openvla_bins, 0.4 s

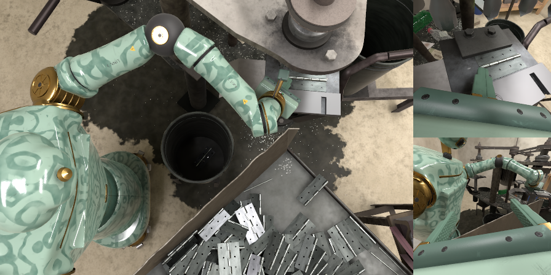R -140 380 641, -13 -95 28, 94 -21 -26, 110. L 226 -156 856, 47 -54 70, 80 59 -8, 0. Camera 1743, -1 -22 -98

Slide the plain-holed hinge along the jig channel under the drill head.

128 128 128 128 128 128 255 105 127 128 129 128 126 8
